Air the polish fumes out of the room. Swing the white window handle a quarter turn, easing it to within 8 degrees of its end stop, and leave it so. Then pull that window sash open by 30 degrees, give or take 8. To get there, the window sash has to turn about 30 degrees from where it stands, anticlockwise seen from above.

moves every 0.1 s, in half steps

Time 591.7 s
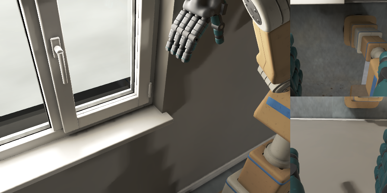C538 R694592538499600500415499447157t500404681i543593684m514593684r486593684l457593684e762525489 L552594446500600500585500552157t500597680i543407683m514407683r486407683l457407683e562528364

R502498498 L503498496
R502492498 L503492496
R503478496e496478499 L501478496e506476503
R503462496e498462500 L501462496e502460502
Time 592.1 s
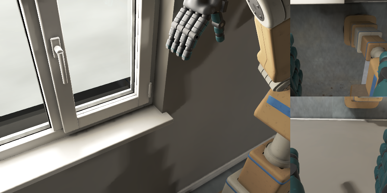C538 R694590538499600500415499447157t500404681i543593684m514593684r486593684l457593684e761523489 L552592446500600499585500552157t500597680i543407683m514407683r486407683l457407683e563527364

R503452496e496452499 L503452496e504452503
R503454496e494452499 L503454496e507452503
R502460498e496456501 L502460498e503456505
R502474498e497468504 L502474498e497468504
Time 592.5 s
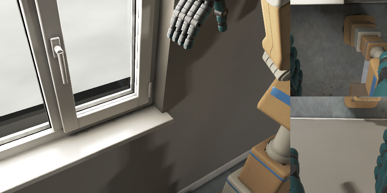C538 R694580538499600500415499447157t500404681i543593684m514593684r486593684l457593684e761514489 L552581446500600500585500552157t500597680i543407683m514407683r486407683l457407683e563517364

hold
hold
hold
hold
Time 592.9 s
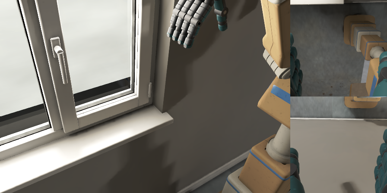C538 R694580538499600500415499447157t500404681i543593684m514593684r486593684l457593684e761512489 L552581446500600499585500552157t500597680i543407683m514407683r486407683l457407683e562516364

hold
L490504490495504503500t500495500i500505500m500505500r500505500l500505500
L474514485491508504500t500489500i500511500m500511500r500511500l500511500
R502498498 L455526479486512508500t500488500i500512500m500512500r500512500l500512500
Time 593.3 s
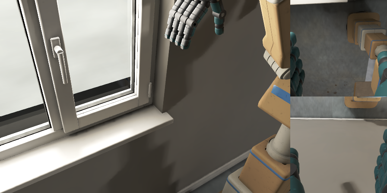C538 R694580538499600500415499447157t500404681i543593684m514593684r486593684l457593684e761512489 L548583444498600495587504549151t500590681i543414684m514414684r486414684l457414684e561516365

L437536476482516511500t500489500i500511500m500511500r500511500l500511500
L422548473478520510500t500490499i500511500m500511500r500511500l500511500
L412558473476524510500t500490500i500511500m500511500r500511500l500511500
L409566476480526510500t500490500i500511500m500511500r500511500l500511500
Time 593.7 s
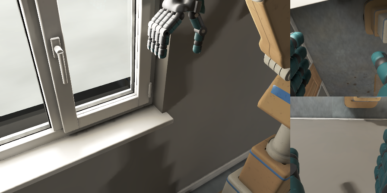C538 R694580538499600500415499447157t500404681i543593684m514593684r486593684l457593684e762512489 L530596439490597480593516532126t500579681i543427684m514427684r486427684l457427684e555517371

L410570479484528509500t500490500i500511500m500511500r500511500l500511500
L412574481486528508500t500490500i500511500m500511500r500511500l500511500
L414576483490528508500t500490500i500511500m500511500r500511500l500511500
L417578486495528507500t500490500i500511500m500511500r500511500l500511500
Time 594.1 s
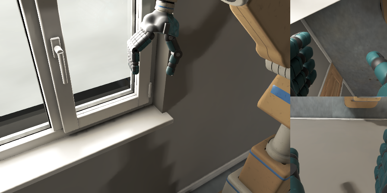C538 R694580538499600500415499447157t500404681i543593684m514593684r486593684l457593684e762513489 L510613435483595474597520510103t500568681i543440684m514440684r486440684l457440684e547522377

L421582485497528506500t500490500i500511500m500511500r500511500l500511500
L422582483499528506500t500490500i500511500m500511500r500511500l500511500
L422584483501530506500t500490500i500512500m500512500r500512500l500512500
L424584481503532507500t500490500i500505500m500505500r500505500l500505500
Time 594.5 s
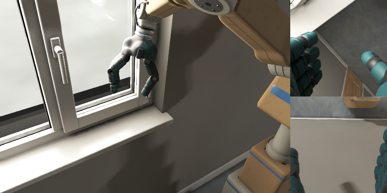C538 R694580538499600500415499447157t500404681i543593684m514593684r486593684l457593684e762513489 L495630432477594476597521491083t500560681i543451684m514451684r486451684l457451684e540528381

L425582479505534507500t500490500i500505500m500505500r500505500l500505500
L425582477506536509500t500489500i500504500m500504500r500504500l500504500
L424580473508538512500t500499499i500502499m500502499r500502499l500502499
L422576469510540514500t500490498i500507499m500507499r500507499l500507499
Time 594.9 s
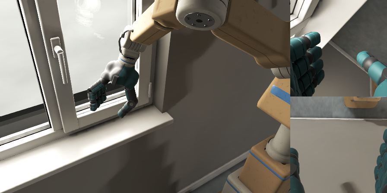C538 R693580538499600500415499447157t500404681i543593684m514593684r486593684l457593684e762513489 L475652427467594489589527464068t500551681i543457684m514457684r486457684l457457684e535537380

L421572465511544514500t500496500i500501500m500501500r500501500l500501500
L426560463511546516500t500499500
L430546462510546520500t500498500
L437532466512546523500
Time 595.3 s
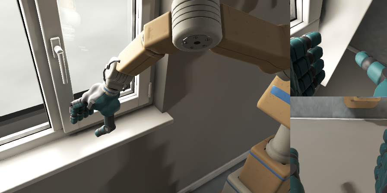C538 R693579537499600500415499447157t500404681i543593684m514593684r486593684l457593684e762513489 L460664420458590507572538442064t500547680i543458684m514458684r486458684l457458684e532546375

L447520467510544522500
L466504475507532518500
L482494486504520513500
L490490490504514511500
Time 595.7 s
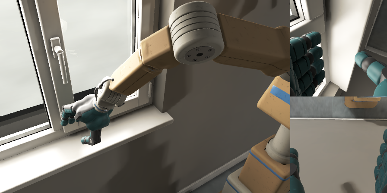C538 R693579538499600500415499447157t500404681i543593684m514593684r486593684l457593684e762513490 L450668416450583524548550428063t500546680i543458684m514458684r486458684l457458684e531551371

L492490490502512509500
L488488488502510511500
L488488488502512511500e500502500
L492490486502514509500e500504498
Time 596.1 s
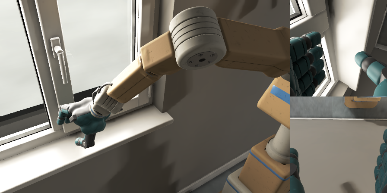C538 R694580538499600500415499447157t500404681i543593684m514593684r486593684l457593684e762513489 L447667414447580529539554425063t500546680i543458684m514458684r486458684l457458684e532552368

L492486486504520511500
L487480483505524517500e515536444
L489480482503526519500e518542440
L495484485503522515500e512530460
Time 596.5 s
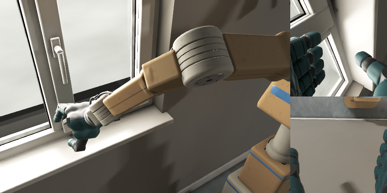C538 R694579537499600500415499447157t500404681i543593684m514593684r486593684l457593684e762513490 L444665411446573542518559421063t500546680i543458684m514458684r486458684l457458684e534558359

L498484489502514511500e505512485
L499482494502512511500e503502496
L499482494502512511500e503502496
L499482494502512511500
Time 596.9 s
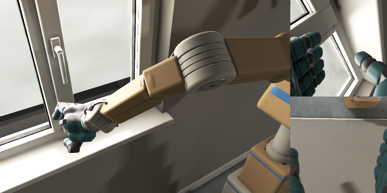C538 R693580538499600500415499447157t500404681i543593684m514593684r486593684l457593684e762513490 L442663410445568548506561421063t500546680i543458684m514458684r486458684l457458684e535560357

L502482492502510511500
L500474488501518516500
L497460485503528527500
L497450485504534533500
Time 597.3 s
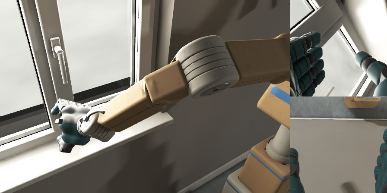C538 R693580538499600500415500447157t500404681i543593684m514593684r486593684l457593684e762513489 L440657408444558559483562423062t500546680i543458684m514458684r486458684l457458684e536561355

L503446486505536536500
L506444491505534538500
L507444493505532538500
L511444496505530540500
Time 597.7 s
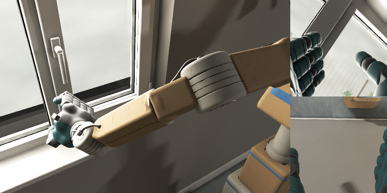C538 R694579537499600500415499447157t500404681i543593684m514593684r486593684l457593684e762513490 L439647406447543573452556432062t500546680i543458684m514458684r486458684l457458684e538566349

L515444499506530542500
L514446503506528542500
L515448507508526542500
L516450511510524545500
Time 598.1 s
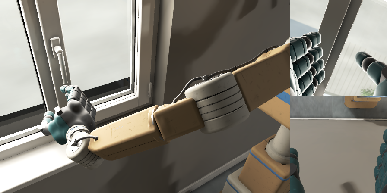C538 R694579538499600500415499447157t500404681i543593684m514593684r486593684l457593684e762513490 L441636407454524585423538448062t500546680i543458684m514458684r486458684l457458684e541574345

L515452515510520545500
L512456521510516543500
L510462524509514538500
L510468522508510532500
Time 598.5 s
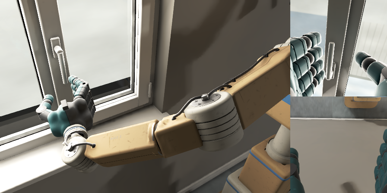C538 R694580538499600500415499447157t500404681i543593684m514593684r486593684l457593684e762513490 L443626412462502593408511462062t500546680i543458684m514458684r486458684l457458684e541585344

L508474520507508526500
L507480516506506520500
L506486511506502513500
L505490505
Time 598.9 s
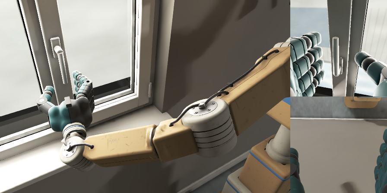C538 R693580538499600500415500447157t500404681i543593684m514593684r486593684l457593684e762513490 L443623415466494594406500466062t500546680i543458684m514458684r486458684l457458684e541591345

hold
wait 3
L506494501
L508490500
L511490498
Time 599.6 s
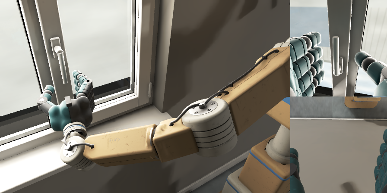C538 R693580538499600500415500447157t500404681i543593684m514593684r486593684l457593684e762513490 L443622415465494594406500465062t500546680i543458684m514458684r486458684l457458684e541590345

hold
L506494499
hold
hold
L503494507500504502500t500496500i500505500m500505500r500505500l500505500
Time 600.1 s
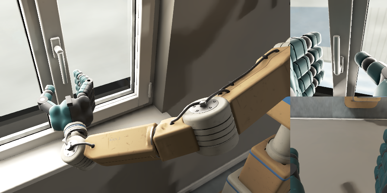C538 R694580538499600500415500447157t500404681i543593684m514593684r486593684l457593684e762513489 L444622415465494594406500465062t500546680i543458684m514458684r486458684l457458684e541590345

L504494513500508502500t500490500i500510500m500510500r500510500l500510500
L502494521500510500500t500488500i500512500m500512500r500512500l500512500
L501494527500512500500t500488500i500513500m500513500r500513500l500513500
L501492529500514500500t500488500i500506500m500506500r500506500l500506500
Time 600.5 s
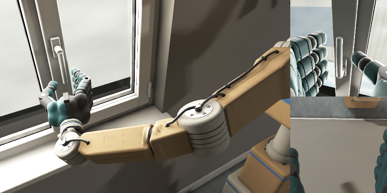C538 R694579538499600500415500447157t500404681i543593684m514593684r486593684l457593684e762513489 L444622419472493596404500472045t500538680i543468684m514468684r486468684l457468684e539596349

L501494529500512500500t500495500i500506500m500506500r500506500l500506500
L501494527500508500500t500495500
L502494521t500498500i500502500m500502500r500502500l500502500
L505494515t500492498i500503499m500503499r500503499l500503499
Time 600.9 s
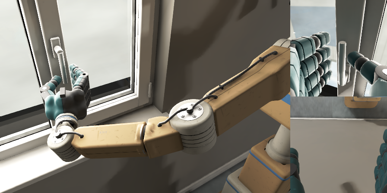C538 R693580538499600500415500447157t500404681i543593684m514593684r486593684l457593684e762513490 L442621425479494598402500479030t500531680i543475684m514475684r486475684l457475684e535601355

L510494512t500499500i500501500m500501500r500501500l500501500
L511494508t500495498i500503499m500503499r500503499l500503499
L509494504t500497500
L509494504
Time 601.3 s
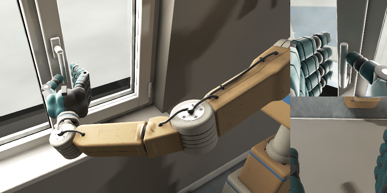C538 R693579537499600500415500447157t500404681i543593684m514593684r486593684l457593684e762513490 L443621427479494597402500479026t500528680i543477683m514477683r486477683l457477683e536600354

Li500501500m500501500r500501500l500501500
Lt500497499
Lt500499501i500498501m500498501r500498501l500498501
hold
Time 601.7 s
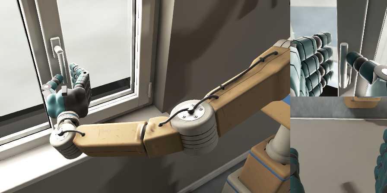C538 R693579538499600500415500447157t500404681i543593684m514593684r486593684l457593684e762513490 L443621427478494597402500478026t500529680i543477683m514477683r486477683l457477683e536600354

L513494505
L517494505502502498500t500498500
L522492510505502495500t500496500
L528492515506504491500t500495499
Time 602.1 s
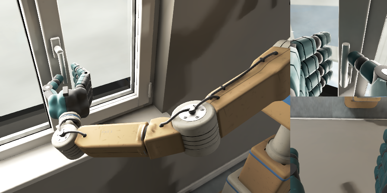C538 R693579537500600500415500447157t500404681i543593684m514593684r486593684l457593684e762513490 L444621427478492597403502478030t500532682i543476684m514476684r486476684l457476684e537599352

L535490519509504485500t500493499
L540486524514506480500t500490498
L545484529517508475500t500487497
L548480536519510473500t500482496
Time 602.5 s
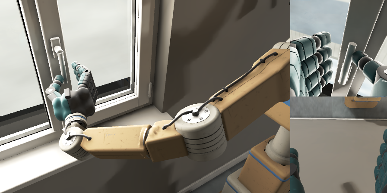C538 R693579537500600500415500447157t500404681i543593684m514593684r486593684l457593684e763514491 L447620427475487596404519477039t500541683i543476684m514476684r486476684l457476684e539596348

L552478538520510471500t500478495
L551474540522512472500t500474494
L551470540522514472500t500472493
R510500502 L550464536524514472500t500470493
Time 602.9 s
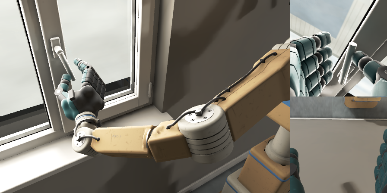C538 R693579537500600500415500447157t500404681i543593684m514593684r486593684l457593684e764515492 L451619431471479593411542482038t500539682i543476684m514476684r486476684l457476684e541593345

L549460534525516474500t500469492
L547458531525516474500t500468491
L547452529527514475500t500468491
L547448529527514477500t500468490
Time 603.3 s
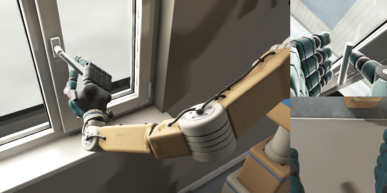C538 R692579538500600500415500447157t500404681i543593684m514593684r486593684l457593684e764516492 L455616433468471590422562493032t500534681i543476684m514476684r486476684l457476684e542590344

L546444525529514477500t500468490
L543442522531512477500
L537442519530512479500t500470490
L533440517530510479500t500470489
